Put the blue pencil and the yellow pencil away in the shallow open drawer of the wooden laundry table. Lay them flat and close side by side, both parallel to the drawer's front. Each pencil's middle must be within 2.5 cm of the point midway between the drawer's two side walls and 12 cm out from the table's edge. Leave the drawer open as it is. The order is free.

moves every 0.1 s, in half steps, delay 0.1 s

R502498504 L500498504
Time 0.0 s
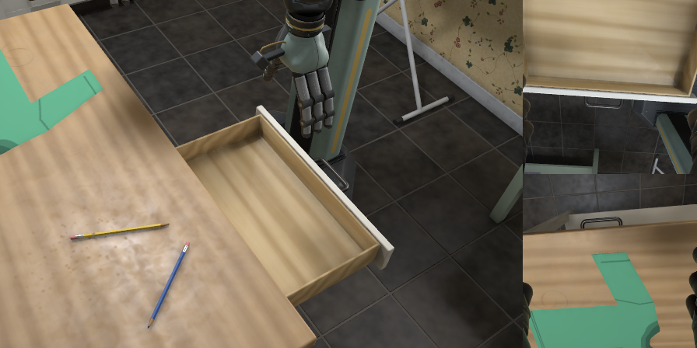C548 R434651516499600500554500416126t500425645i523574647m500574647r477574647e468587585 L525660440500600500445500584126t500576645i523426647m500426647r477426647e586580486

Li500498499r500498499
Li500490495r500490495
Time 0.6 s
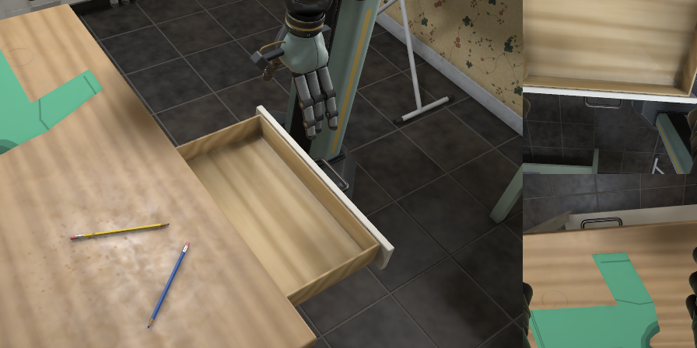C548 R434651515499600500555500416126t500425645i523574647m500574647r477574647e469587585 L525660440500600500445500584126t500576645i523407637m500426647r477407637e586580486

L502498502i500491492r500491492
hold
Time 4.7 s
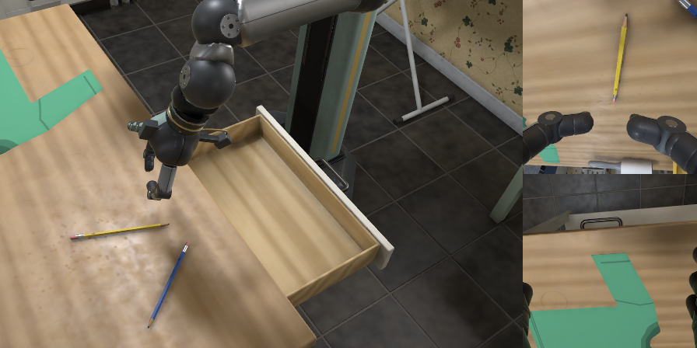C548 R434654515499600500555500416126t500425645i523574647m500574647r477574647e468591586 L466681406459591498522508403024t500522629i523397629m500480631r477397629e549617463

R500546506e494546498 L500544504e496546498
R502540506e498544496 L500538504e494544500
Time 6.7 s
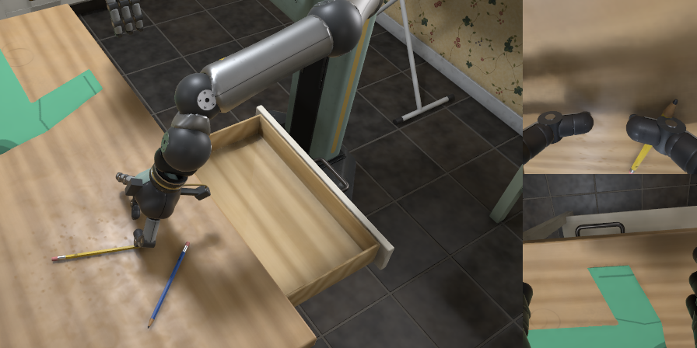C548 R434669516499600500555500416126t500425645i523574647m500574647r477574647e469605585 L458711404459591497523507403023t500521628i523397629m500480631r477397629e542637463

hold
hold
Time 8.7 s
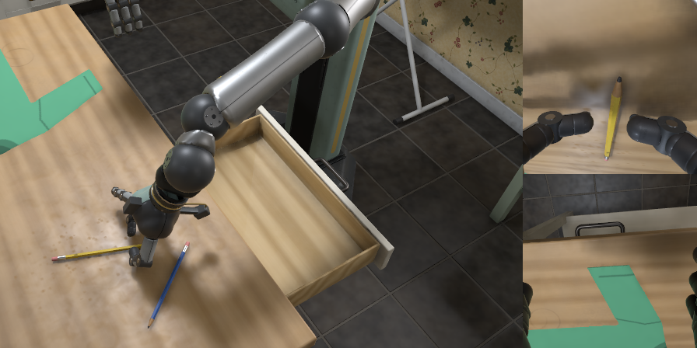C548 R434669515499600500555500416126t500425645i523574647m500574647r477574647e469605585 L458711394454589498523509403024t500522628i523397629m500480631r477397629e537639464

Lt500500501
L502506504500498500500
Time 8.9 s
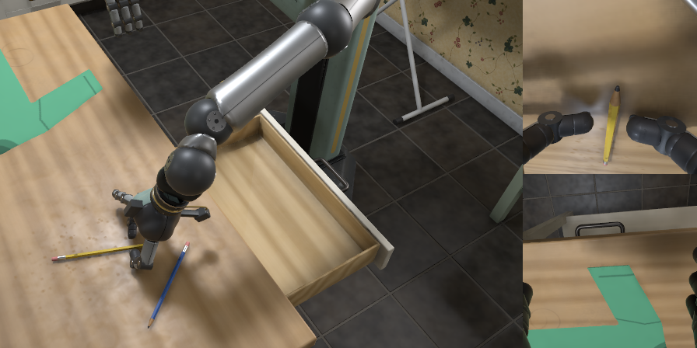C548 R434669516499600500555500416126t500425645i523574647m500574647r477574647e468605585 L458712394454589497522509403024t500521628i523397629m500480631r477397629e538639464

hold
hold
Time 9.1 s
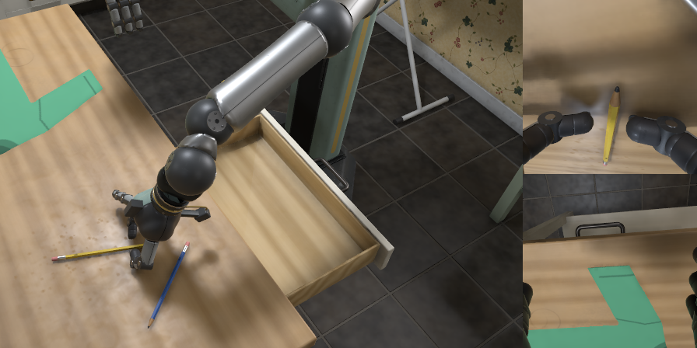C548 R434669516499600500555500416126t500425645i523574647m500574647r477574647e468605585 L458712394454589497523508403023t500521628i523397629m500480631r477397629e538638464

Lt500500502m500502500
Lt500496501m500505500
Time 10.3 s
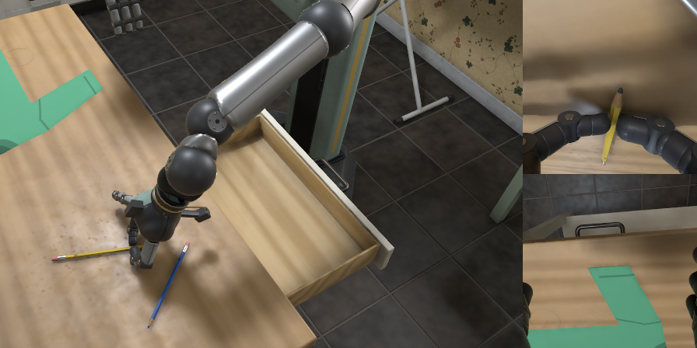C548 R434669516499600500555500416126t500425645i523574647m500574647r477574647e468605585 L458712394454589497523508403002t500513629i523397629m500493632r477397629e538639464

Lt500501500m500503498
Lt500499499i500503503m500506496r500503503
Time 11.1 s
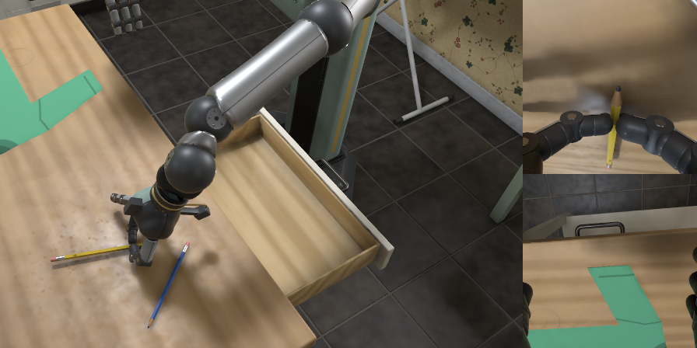C548 R434669515499600500555500416126t500425645i523574647m500574647r477574647e469605585 L458709394454589497523509403001t500513629i523406636m500495631r477406637e538637464

L502472504t500497499i500499499r500499499
L502482504r500498498
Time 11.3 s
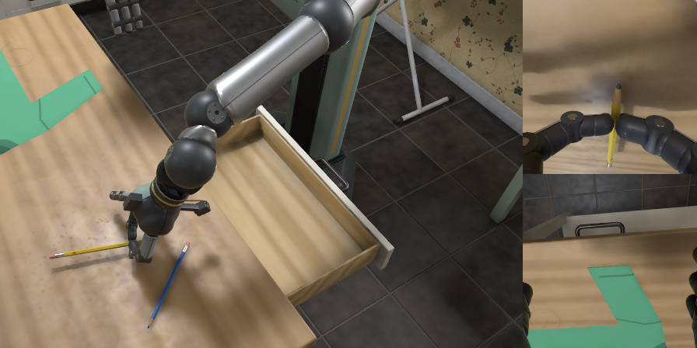C548 R434669515499600500555500416126t500425645i523574647m500574647r477574647e469605585 L458706394454589497523509403001t500514629i523408638m500495631r477406637e538636465

Li500496497m500503499r500498498
Lr500501500
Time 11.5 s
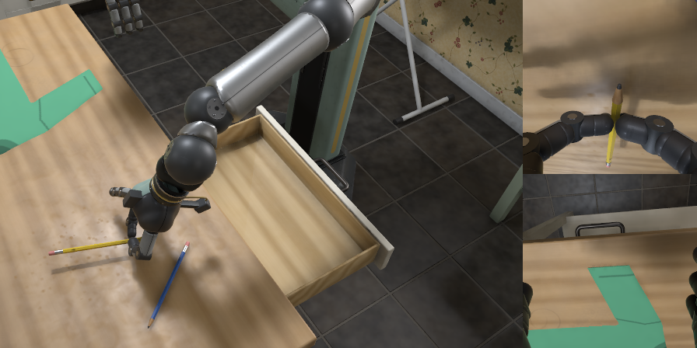C548 R434669515499600500555500416126t500425645i523574647m500574647r477574647e469605585 L458706394454589497523509403001t500513629i523408638m500495631r477406636e538636465

Lr500503502
L504494506500498500500
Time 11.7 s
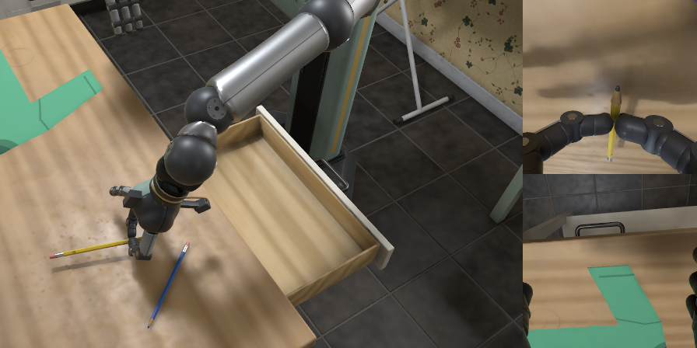C548 R434669515499600500555500416126t500425645i523574647m500574647r477574647e469605585 L458706394454589497523509403001t500513629i523407637m500495631r477407636e538636465

L520486522500482500500
L540478540500464498500
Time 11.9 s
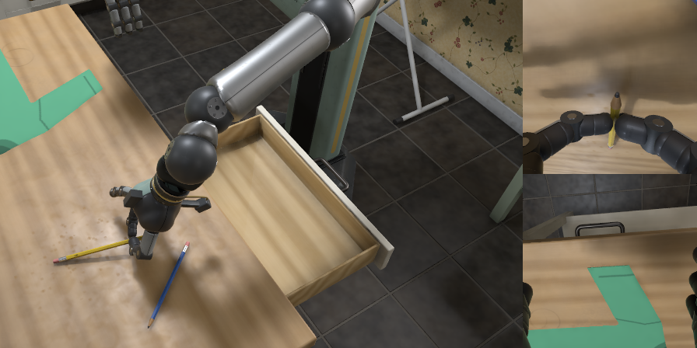C548 R433669515499600500555500416126t500425645i523574647m500574647r477574647e469605585 L459705395455589495529509405001t500513629i523407637m500495631r477408638e542632465

L556476552500454498500
L560484556500452498500
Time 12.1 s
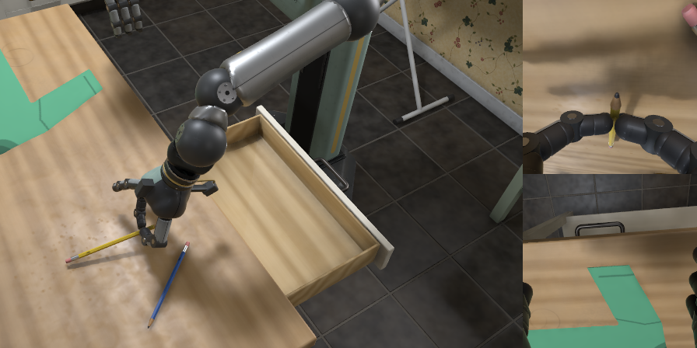C548 R434669515499600500555500416126t500425645i523574647m500574647r477574647e468605585 L465703401456589487545509411001t500513629i523407637m500495631r477409638e553626464

L562492560500452496500r500501501
L562498560500452496500t500497498m500505497r500502501
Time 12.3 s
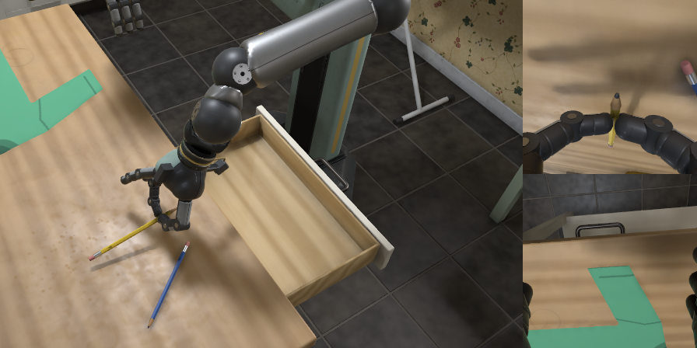C548 R434669516499600500554500416126t500425645i523574647m500574647r477574647e468605585 L474702408462589477565508424001t500513629i523407637m500495631r477409638e564623464

L562500560502452496500t500496498i500499499m500506497r500503502
L562500560502452496500i500501500r500503502
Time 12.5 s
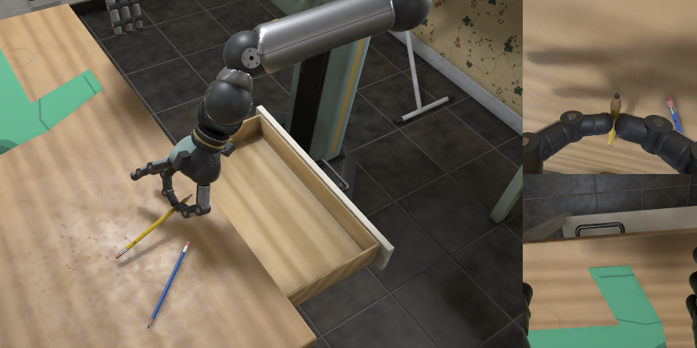C548 R434669515499600500554500416126t500425645i523574647m500574647r477574647e468605585 L479702413466590472575508434000t500513629i523407637m500495631r477411639e571622465

L562498560502452496500r500505503
L564498560502452498500t500496497
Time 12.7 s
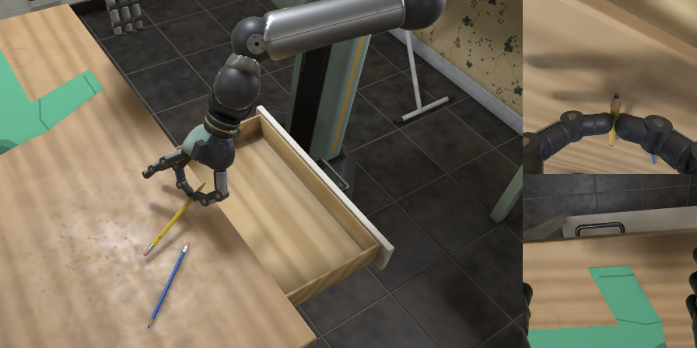C548 R434669515499600500555500416126t500425645i523574647m500574647r477574647e469605585 L488702421473590466588508453000t500513629i523411640m500495632r477413641e576621465

L564500560502450498500i500498499
L564500558504450496500
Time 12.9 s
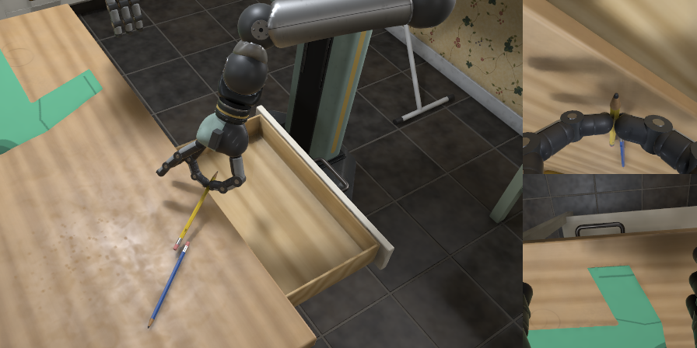C548 R434669515499600500555500416126t500425645i523574647m500574647r477574647e469605585 L493702426478590463594508466000t500513629i523412641m500495632r477415642e579621466

L562500558504452496500r500503501e500464522
R500500504 L562500560502452498500e494446534
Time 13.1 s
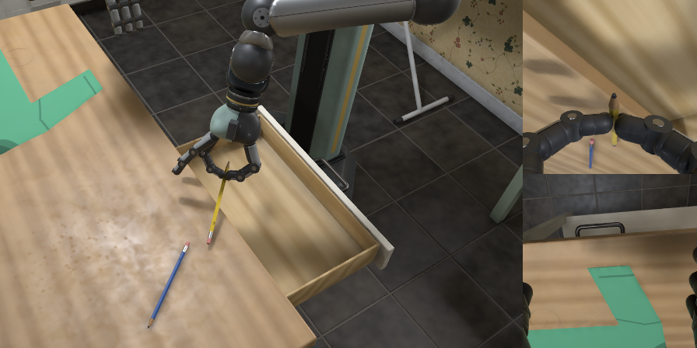C548 R434669515499600500554500416126t500425645i523574647m500574647r477574647e469605585 L500703432486591461598508484000t500513629i523410640m500495632r477416642e580618468

L562500558502450498500e492450532
L562504556504450498500e486456528
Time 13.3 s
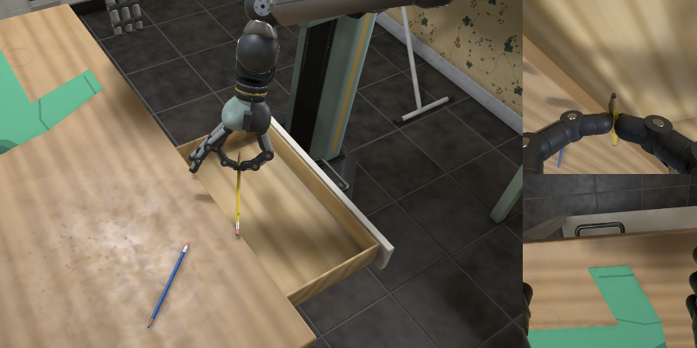C548 R434669516499600500555500416126t500425645i523574647m500574647r477574647e469605585 L507703439494591459600508503000t500513629i523410639m500495632r477418643e580612472

L552518548502450500500e482474516
L542534540502450504500e476494502
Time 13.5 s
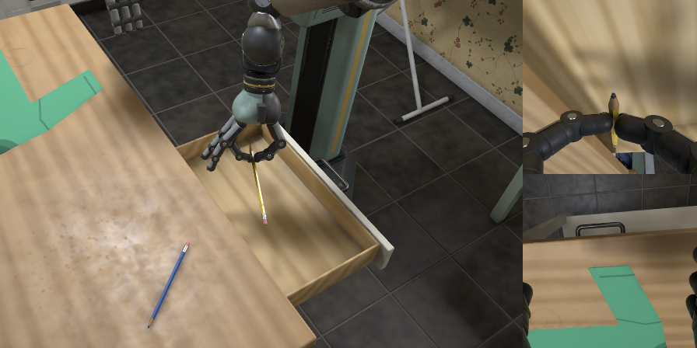C548 R434669516499600500555500416126t500425645i523574647m500574647r477574647e469605585 L514706445503591460596509526000t500513629i523410639m500495632r477418643e579609474

L524562524500452506500e462514484
L508582508496456508500
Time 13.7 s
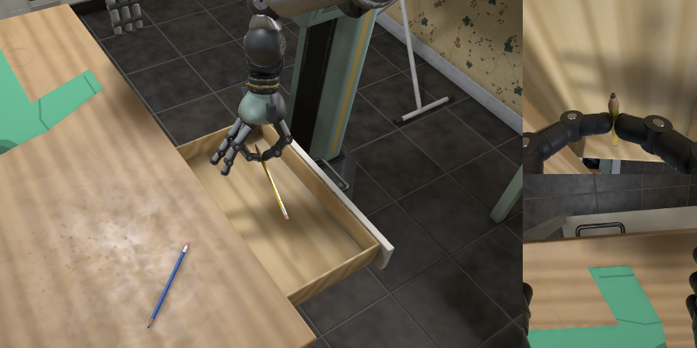C548 R434669516499600500555500416126t500425645i523574647m500574647r477574647e469605585 L516711447506591460591511539000t500513629i523410639m500495632r477418643e575610473

L492590498494468512500e448546466
L482586492494482512500e456554466
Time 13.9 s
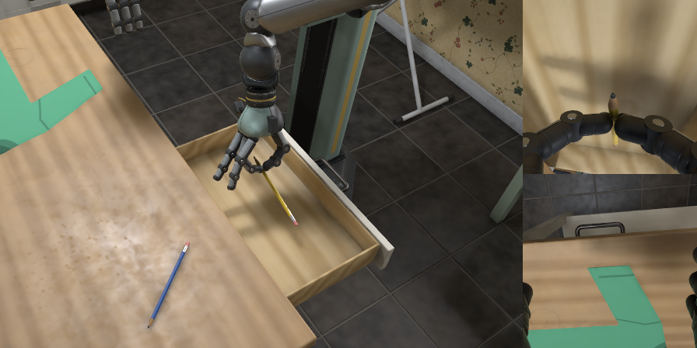C548 R434669515499600500555500416126t500425645i523574647m500574647r477574647e469605585 L515721446508591459585515550000t500513629i523410639m500495632r477418643e569614469

L484568492496492510500
L488548496496498508500
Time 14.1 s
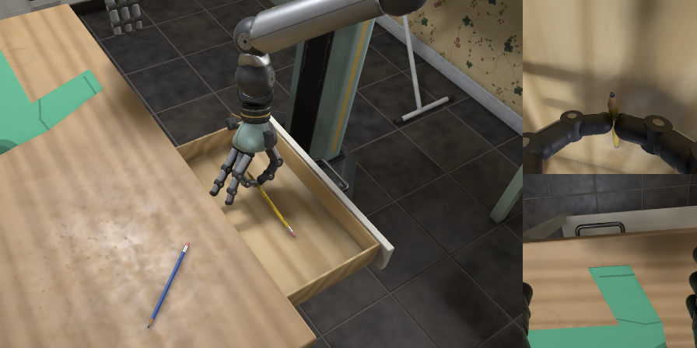C548 R434669515499600500555500416126t500425645i523574647m500574647r477574647e469605585 L513730445507590458583519553000t500512629i523410639m500494632r477418643e565619466

L494528500
L498518502t500498499i500498499m500505497r500498499
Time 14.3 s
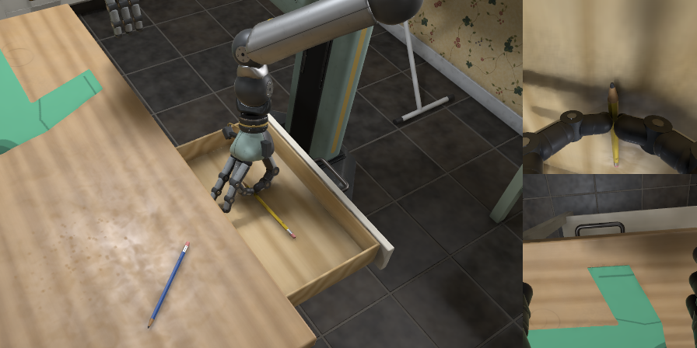C548 R434669515499600500555500416126t500425645i523574647m500574647r477574647e469605585 L512733444505590457582521553000t500512628i523410639m500494632r477418643e564621466

L500510502i500497497r500495498
Li500496497r500494497
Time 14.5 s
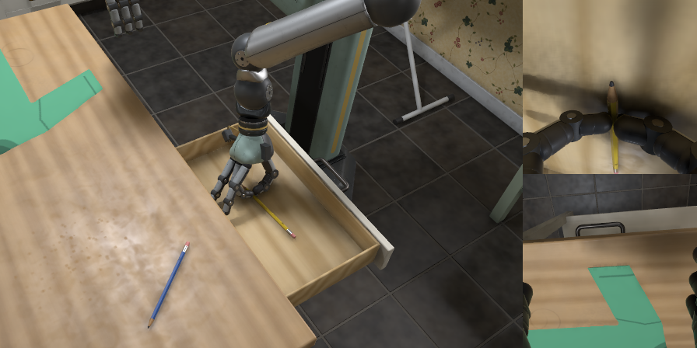C548 R434669516499600500554500416126t500425645i523574647m500574647r477574647e469605585 L512734444505590456582521553001t500512628i523409638m500494632r477415641e563621465

Lr500494497
Li500501501m500506497r500497498
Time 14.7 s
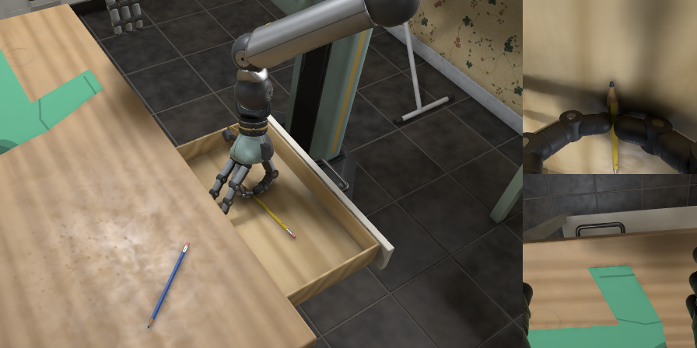C548 R434669516499600500554500416126t500425645i523574647m500574647r477574647e469605585 L512734444505590457582521553001t500512628i523406636m500494632r477413640e563622465

L502500502t500497499i500502501m500506496r500499499
L502492502500506500500m500507496r500502501
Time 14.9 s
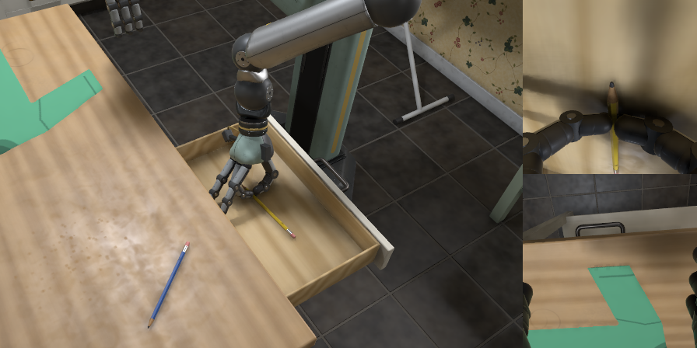C548 R434669516499600500554500416126t500425645i523574647m500574647r477574647e469605585 L512734444505590457582521553001t500513628i523408638m500494632r477411639e563622465

L500486502500512500500i500502501r500504502
L500490504500514500500i500504503
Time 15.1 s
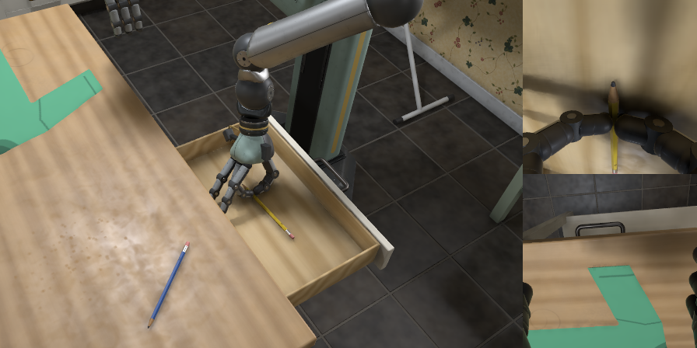C548 R434669515499600500555500416126t500425645i523574647m500574647r477574647e469605585 L512733444502590457585521548001t500513629i523409638m500495631r477414641e566621465

L502500504500512500500t500497499m500505498r500501501
L500506502500508500500i500502501r500498499
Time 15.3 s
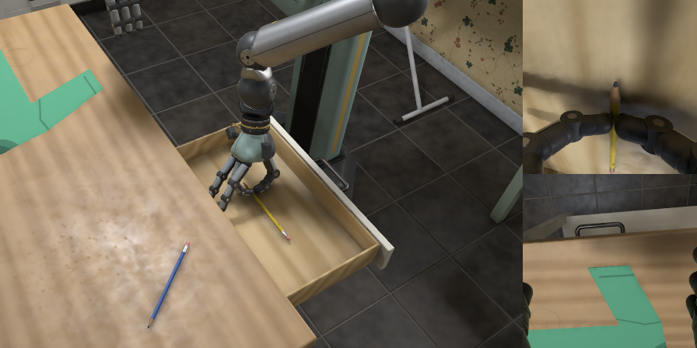C548 R434669516499600500555500416126t500425645i523574647m500574647r477574647e469605585 L512733444501590457587521545001t500513629i523411640m500495631r477415641e567622465

L500508502i500498498r500496498
Li500496497m500504497
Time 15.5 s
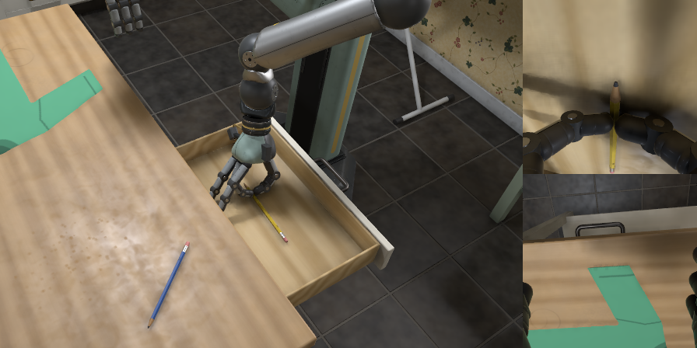C548 R434669516499600500555500416126t500425645i523574647m500574647r477574647e469605585 L512734444500590457587521544001t500513629i523412640m500495632r477413640e567622465

Li500498498r500497498
hold
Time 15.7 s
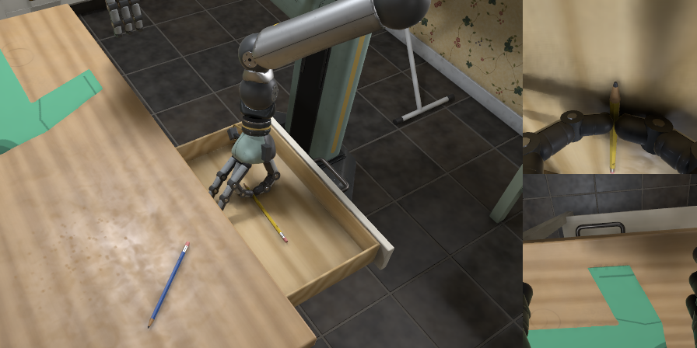C548 R434669516499600500555500416126t500425645i523574647m500574647r477574647e469605585 L512734444500590457587521544001t500513629i523409638m500494631r477411639e567622465

Li500502501m500505497
Lt500498499m500504498r500501500
L500498502t500499500i500500501m500502500r500501501
L500494502t500501500i500499500m500499500
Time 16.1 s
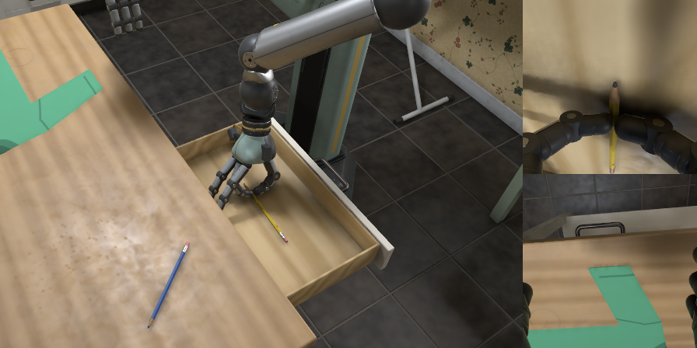C548 R434669516499600500555500416126t500425645i523574647m500574647r477574647e469605585 L512734444500590457587521544001t500513629i523410639m500494631r477411639e567622465

hold
Lt500502500m500498500
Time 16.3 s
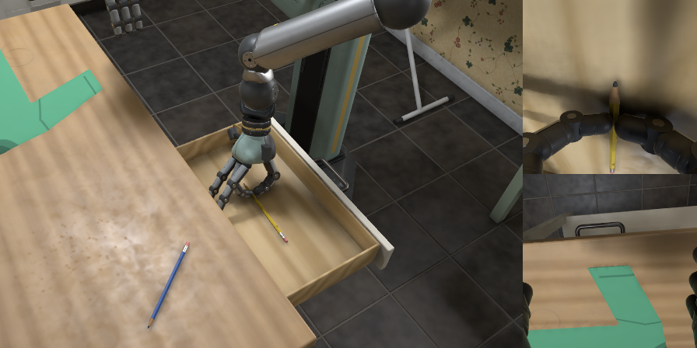C548 R434669515499600500555500416126t500425645i523574647m500574647r477574647e469605585 L512734444500590457587521544001t500513629i523409639m500494631r477411639e567622465

L502496504t500504500i500495496m500494500r500495497
Lt500507500i500492494m500491499r500491493
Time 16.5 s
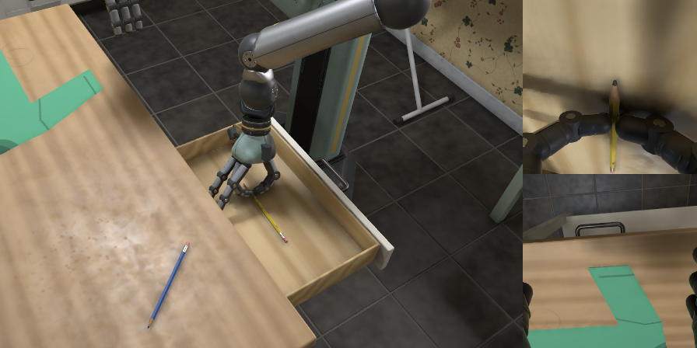C548 R434669516499600500554500416126t500425645i523574647m500574647r477574647e469605585 L512734444500590457587521544004t500514629i523409638m500492631r477410639e568622465

L502496502t500509500i500491493m500489499r500490493
L504494504t500508500i500492494m500490500r500495496
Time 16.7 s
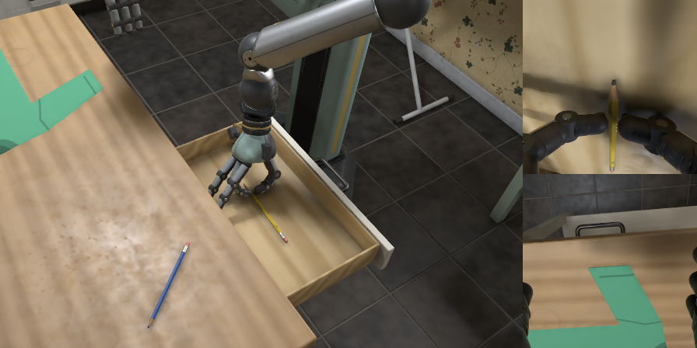C548 R434669516499600500555500416126t500425645i523574647m500574647r477574647e469605585 L512734445500590457587521544012t500517629i523405635m500488631r477405635e568622465

L506482506t500505500r500497497
L506466506500498498500t500501500i500497497m500497500r500496497
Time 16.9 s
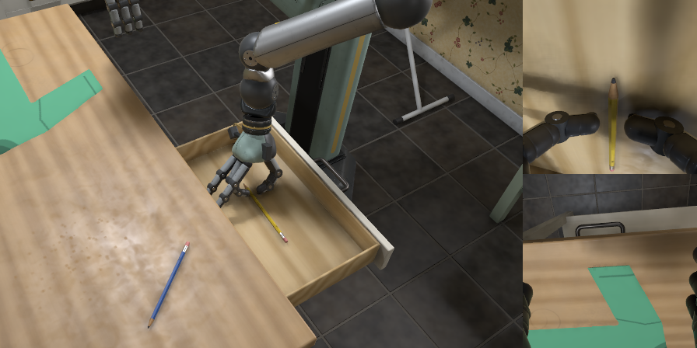C548 R434669515499600500555500416126t500425645i523574647m500574647r477574647e469605585 L513733445500590457587521544022t500522629i523400631m500482631r477403634e569621465

L512446508502490494500t500499500r500495496
L518430512504486490500i500499499
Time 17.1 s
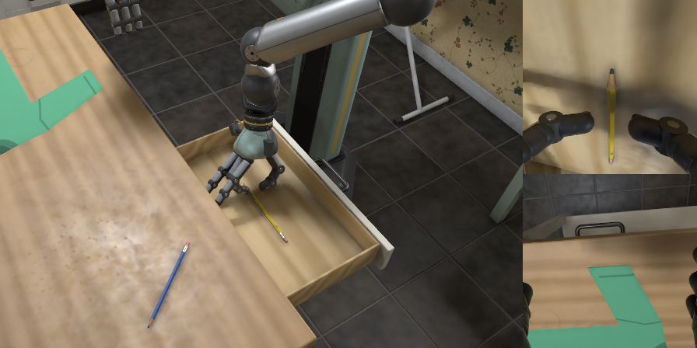C548 R434669515499600500555500416126t500425645i523574647m500574647r477574647e469605585 L514729445502590457587520545025t500523629i523399631m500480631r477401632e570618467

L516408512506492488500i500496496
L506394504508502488500i500496496r500499499e512442540
